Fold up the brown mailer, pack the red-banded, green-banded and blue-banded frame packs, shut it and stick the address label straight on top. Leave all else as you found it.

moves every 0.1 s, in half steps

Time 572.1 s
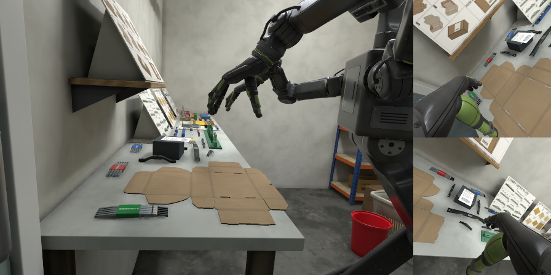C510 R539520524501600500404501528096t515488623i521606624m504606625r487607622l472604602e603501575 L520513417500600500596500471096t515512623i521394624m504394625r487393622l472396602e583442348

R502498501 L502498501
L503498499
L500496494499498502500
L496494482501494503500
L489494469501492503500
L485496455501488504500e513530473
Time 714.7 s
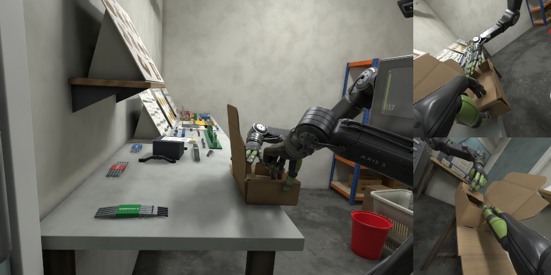C510 R544573467489588454464453419030t555603574i527644597m504653602r482645597l460623585e625549533 L552556411496597524515524404038t515480624i524427626m506426625r490459566l479461559e617531339

Rt509495501r499492509l501500500
R512522502l501500500 Lm500501499
R516522503t504496503
R518522504t503497503r499492509
R518524502t502498504r499492508 Lm500501500
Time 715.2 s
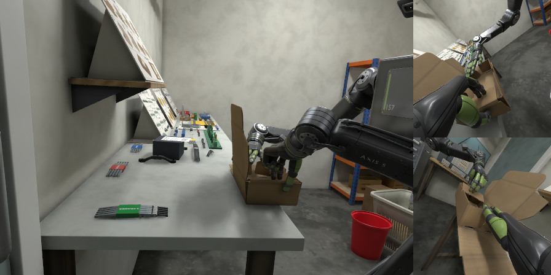C510 R545573467489588454464453419029t554604573i527644597m504653602r482645597l461622585e626549534 L552556411497597524515524404038t515480624i524427626m506427625r490459566l479461559e617531339

R518524502t503497504r499491509
R518522502t502497504r499491509
R516522503t504496504r499494506l499500500
Rt508495503 Lm500501501
hold
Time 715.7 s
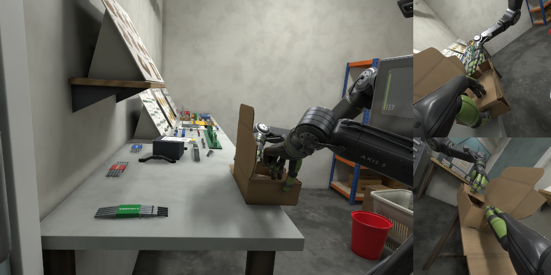C510 R547573467489588454464453419027t547606574i527644597m504653602r483642600l460623585e627549535 L552556411497597524515524404038t515480624i524427626m506427625r490459566l479461559e617531339

Rt509495504r498495504
Rt509495504r498496504 Lt500498500
Rr498497503
Rr498496503
Rr498497503
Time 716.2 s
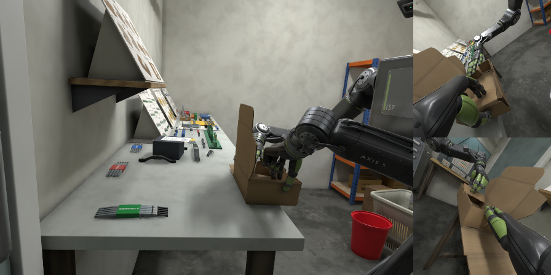C510 R547573467490588454464454419027t548606574i527644597m504653602r482643599l460623585e627549535 L552556411496597524515524404038t515480624i524427626m506427626r490459566l479461559e617531339

Lm500500499
R506522500r499498503l501500500
R504522499t508495504r499496505
Rr499496505
hold
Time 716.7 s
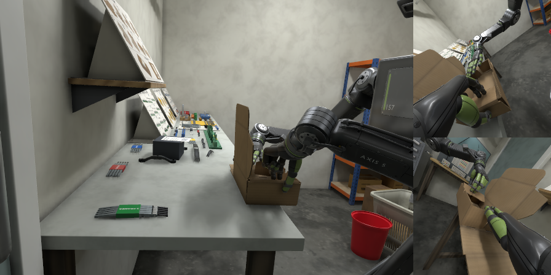C510 R546573467490588454464454419027t548606574i527644597m504653602r482646597l460622585e627549535 L552556411497597524515524404038t515480624i524427626m506426625r490459566l479461559e617531339

hold
Rt507495504r499495505 L496508501494504500500i500508500m500500501
L490516499486506497500t501493499i500504499m500503499
Rr499495505 L492510497480504498500t501492499r500500499l500500499
Rt509495504 L497502497480502498500t500492499i499502499m500504499r500500498
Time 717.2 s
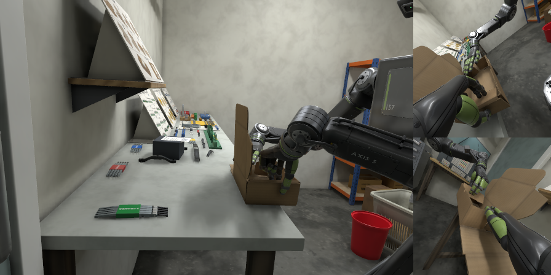C510 R546574467490588454463454419027t546606574i527644597m504653602r482645597l460623585e627549535 L551558410498599515512515402032t516476624i524430625m506428625r490459566l479461559e613530341

Rt508496504r499495506 L499498497480500498500l500500498
Rt508495504 L499496496480500498500t499496499i499503500m500504500
Rt507496504r499495506l500500501 L502496494482500498500m500505499r500500499
R509520499 L502498494484500499500i500504500
Rt508496503 L500500494488500498500t501497500i500503500m500504499
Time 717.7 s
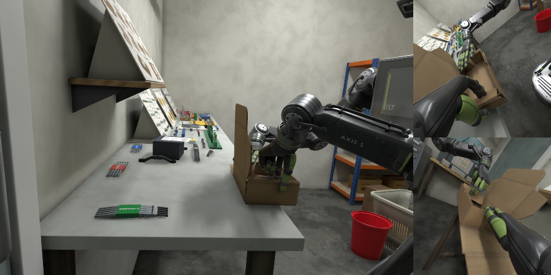C510 R546573467490588454464453419027t547606575i527644597m504653602r482646597l460623585e627549535 L550558409500600498512498401027t515472623i523431625m507427625r490459563l478461557e609526343

Rt508495502l500501499 L500502494492498499500
Rt506496502l500502498 L502504494494498500500i500503499
Rt507496502
Rt508497503 L501500496498500499500m499504499
Rr500494507 L501500496498500499500
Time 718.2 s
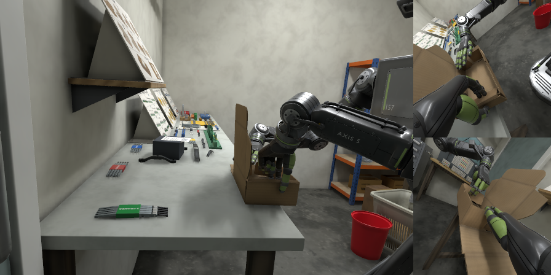C510 R546574467490588454464453419027t546606575i527644597m504653602r482646597l460624585e627549535 L550558409501600493512493401025t516469623i524431625m507428625r490459563l478461557e608525343

Rt507497503 L501502496498500499500
Rt506496502
Rt509494503r499493507
R509522499t510494503 L501498498t500498499i500504499m500505499
Rt510495502
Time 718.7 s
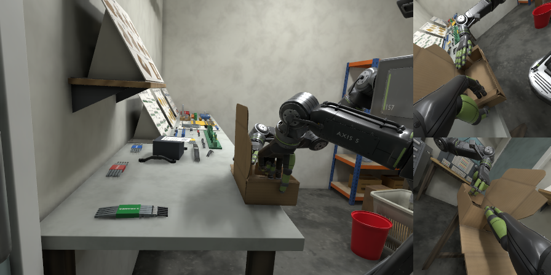C510 R546574467489588454464453419027t547606574i527644597m504653602r483645598l460624585e627549535 L550559409501600493512493401023t516469623i524432625m506429625r490459563l478461557e607525344

Rr499494506 Lt500499500
Rr498494506 Li499503500
Rt508496503
Rr498494506 Lt500499500
Rt507497503r498494507 Lt500498499i500504499m500505499
R513528500509496499500 L501500496
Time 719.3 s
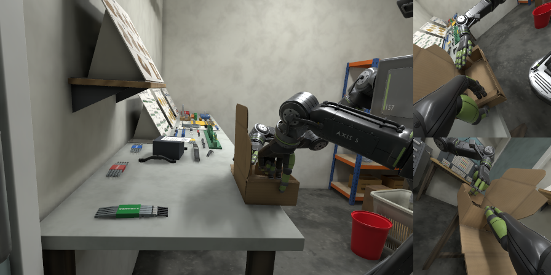C510 R546574467489588454464453419027t546606574i527644597m504653602r483645597l460624585e627549535 L550558409501600493512492401021t516468623i524433625m506431625r490459563l478461557e607525344

R519536500511496497500t506497503r498494506 L503502492
R519538500512496496500l500499500
R517538499r498493507 L502500494t500499500
Rt511494505r498493508
Rl500498502
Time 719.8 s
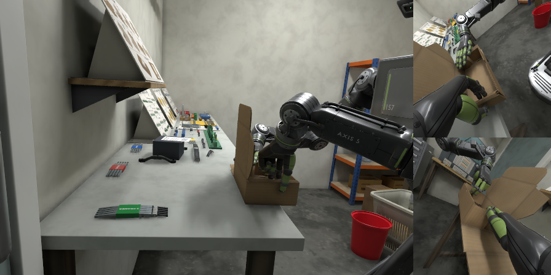C510 R547574468489589455465454418025t542608573i527644597m504653602r482646596l460624584e627549535 L550559408501600493512493401019t516466623i524434625m507431625r490459563l478461557e608525343

Rt512493506l500499501
Rt513493506l500498502
Rt514493506r498492509l500500498
R501498498500500500500t515492506l500502497 L501498498
Rr498491510l500502497
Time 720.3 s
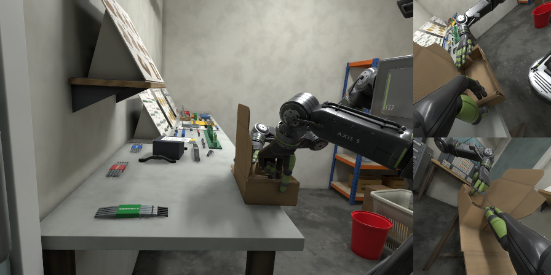C510 R546573468489587453464452420030t550604577i527644597m504653602r482643600l461621588e627549535 L550559408501600492512492401018t516467623i524434625m506432625r490459563l478461557e608525343

Rt510494503r497492508
Rt506496503r498494506 L503498499t500499500
Rt507496502
Rt507497501r499495505
R508514501t506498501r499497502 Lt500498500
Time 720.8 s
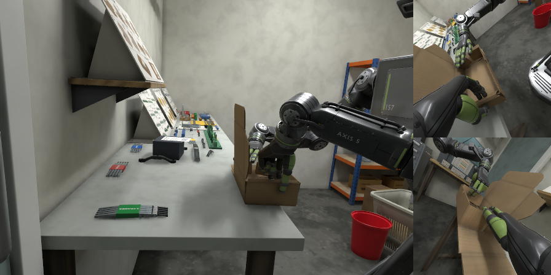C510 R546573467489588453464452420031t551603578i527644597m504653602r481641602l461621588e627549535 L550559408501600493512493401018t516467623i524435625m506432625r490459563l478461557e608525343

R513524500508498496500t505498500r499498502
R517536499512496496500t503499500r500497503 L503500497
R517536499512496496500t503499500r500498502 Lt500496499i499503500m500504499
Li499504500m500505499r500500499l501499499
Lt501496499
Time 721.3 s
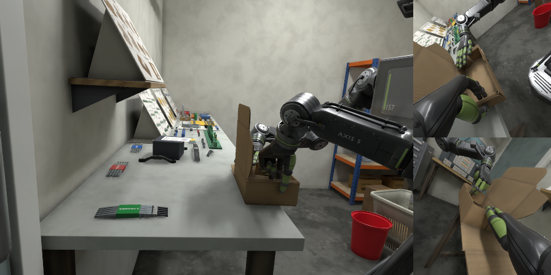C510 R547574468490589455464455418026t545608572i527644597m504653602r482646596l461621588e627549535 L551559408501600493512493401016t516465623i523435625m507434625r490459563l479460557e608525343

Lt501494499i500505499m499505499
Rt509495504 L501498498t501493498i500506499m499506499
Lt501492497i500506498r499499499l500500499
Rt510494505 Lt501491497i499507498m500507498
Rr499493508 Lt501491497r500500499
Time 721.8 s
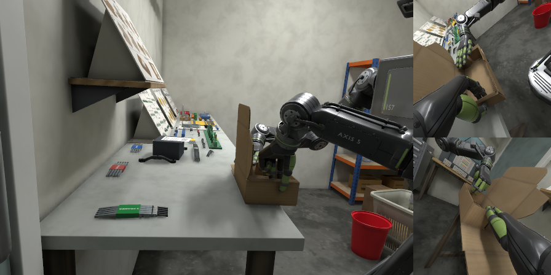C510 R547574468490589455464454418026t545608573i527644597m504653602r483646595l461621588e627549535 L551559408501600493512492401008t516462622i523439624m506437625r490459562l479460556e608525343

Lt501491497i499506498m500506497r500500499l500500499
Rt511493506 Lt501490496i499506498m500507497r500500498
Rr498492509 Lt501489496i499507498r500499498l500500498
Rl499502497 L502500501498500499500t501488496m500507497r500499498
Rt512493505r498492509 Lt501487495i499508498m499508497r500499498l500499498
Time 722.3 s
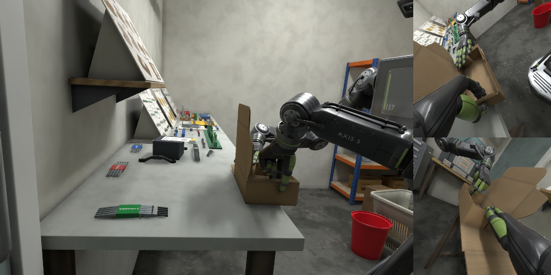C510 R547574468490589455464454419027t545607574i527644597m504653602r483646596l461621588e627549535 L551559408501600492512492401007t516461622i523440625m507438624r490458559l478460553e608525343

Lt501485495m499509497r500499498
Lt502484494i499509497l500499499
Rr497491509 Li499510497m500509497r500499498l500499499
Lt502483494m500510496
Rr497491509 Li498510497
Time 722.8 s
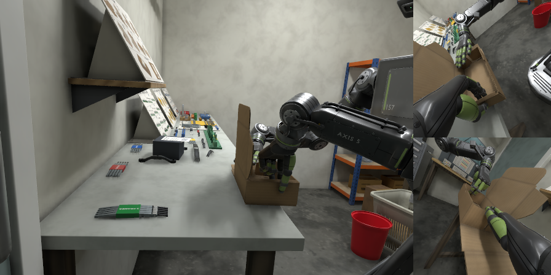C510 R547574468490588454464454419027t545606574i527644597m504653602r483644598l460621588e627549535 L551559408501600492512492401006t516461623i524441625m506439625r490457556l478458552e608525343

hold
Ll501500499
hold
Rr497493508
Rt511494505
Rt512494505 L500500500
Rt511494504r497491509
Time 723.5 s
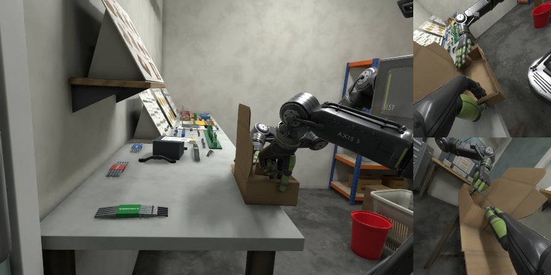C510 R547574468490588454464454419027t546606575i527644597m504653602r482646597l460621588e627549535 L551559408501600492512492401006t516461623i523441625m506439625r490457556l478458551e607525343

Rt511494504r497491509
Rr497492508
Rt513493504
hold
Rt513493504 L500504500
Rt514493504 L500510500
L500516500
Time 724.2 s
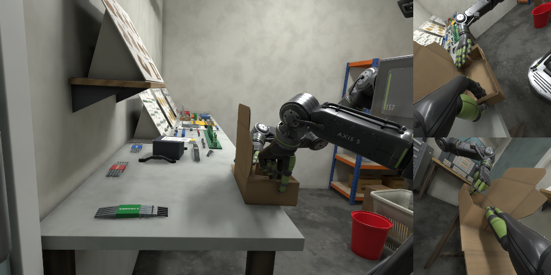C510 R547574468490588454464454419027t545606574i527644597m504653602r482645598l460621588e627549535 L550559408501600492512492401006t516461623i523441625m506439625r490457556l478458551e608525343

L501520498
L501524498
L501526498498500499500
Rt514494503 L503526499
L503526499
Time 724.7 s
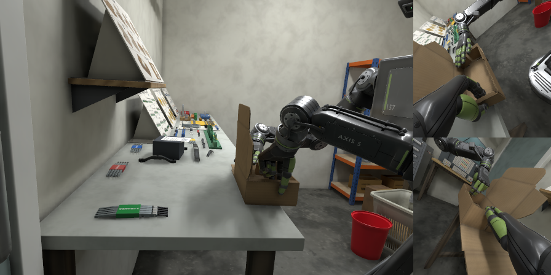C510 R547574468490589455464454419027t545606574i527644597m504653602r482645597l460621588e627549535 L550560408500600492512492401004t515462623i523443624m506442623r490457556l478458551e608526343

L501528498
L501528498
L503526497
L503526497
Rt514493503 L503528497
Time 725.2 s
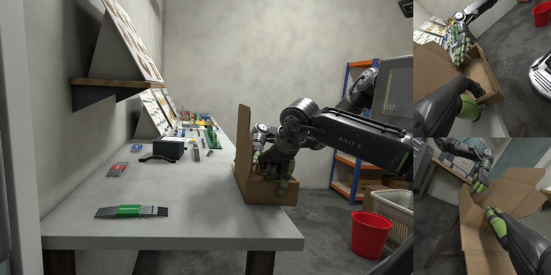C510 R547574468490589455464454419027t545607574i527644597m504653602r482645597l460621588e627549535 L550562408500600492512492401003t515462623i523444624m506442622r490457556l478458551e608526344

Rr498493508l500502497 L503528497
Rt515493503 L503526497
L503528497
Rt515494504r497493508 L503528497
L503530497
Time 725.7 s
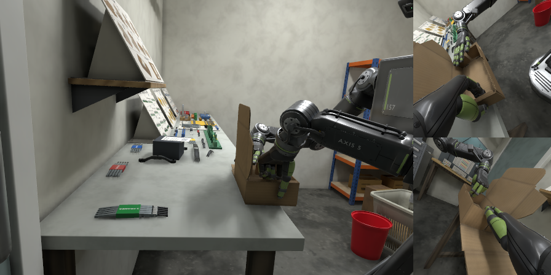C510 R547574468490588454464454419027t547606574i527644597m504653602r482646596l461621588e627549535 L550563408500600492512492401003t515462623i523444624m506442622r490457556l478458551e608527344

Rt512494504
Rt512492505
Rr499491509
Rt514492504
Rt516491503
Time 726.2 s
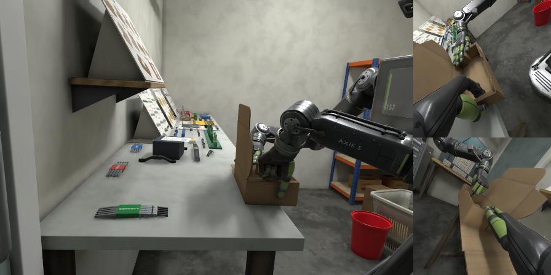C510 R547574468490589454464454419027t547606574i527644597m504653602r482644598l461621588e627549535 L550563408499600492512492401004t515462623i523444624m506443622r490457555l478458550e608527344

Rr499492508 L503530497
Rt515492504r499492508 L503532497
Rt516492505
Rt515493505
R509532497t513493505
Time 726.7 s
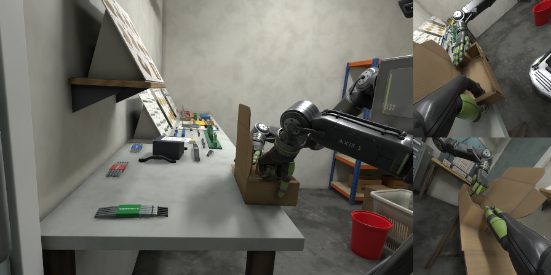C510 R547574468491588454464454419028t549606574i527644597m504653602r483643599l461621588e627549535 L550563408499600492512492401004t515463623i523445624m506443622r490457555l478458550e608527344

Rt511493504
hold
hold
Rt512493505
Rr498494507 L504534495
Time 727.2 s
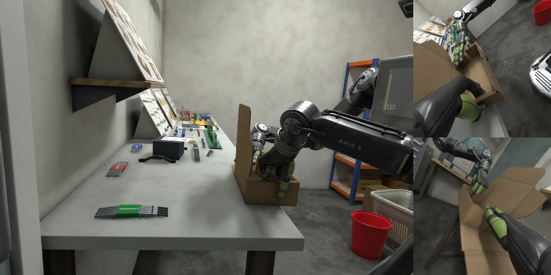C510 R547574468491589454464454419027t548606574i527644597m504653602r483643599l461621588e627549535 L550563408499600492512492401004t515463623i523445624m506443622r490456555l478458550e608527344

Rt511494505 L504538495
Rt510494505r498495506
Rr498494506 L504540495
Rt510493505r498495506
L504540495
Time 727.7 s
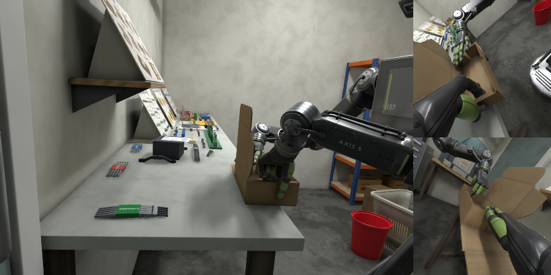C510 R547574468490588454464454419027t547606574i527644597m504653602r482646596l461621587e627549535 L550564408498600492512492401004t515464623i523445624m506443622r490456555l478458550e609527344

Rr498495505
Rr498493508 L504540495
hold
Rr497493507 L504542495
Rr497493507
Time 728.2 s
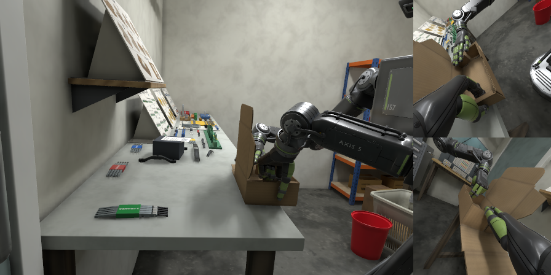C510 R547573468490588454465454419028t546606575i527644597m504653602r483646597l461621587e627549535 L550564408498600492512492401004t515464624i523446624m506444622r490457554l478458550e609527344

Rr497493506
Rt512494503r497492507
Rr497493506
Rt512495502r497492507
Rr497494504
Rr497494505 L504538493
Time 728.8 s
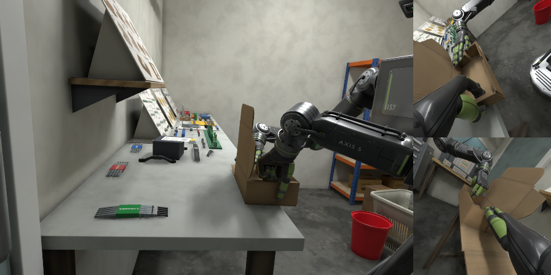C510 R547573468489588454465454419027t546606575i527644597m504653602r482645598l461622587e627549535 L550564409498600492512492401004t515464624i523446623m506444622r490457554l478458550e609527344

Rt511495503r497496502 L504532495499500496500
Rr497496502l499502497 L504526495
L504520495
R509520499508498501500r497497502 L501512496501500498500
R510504501506498502500t512493505r498498503 L501506498
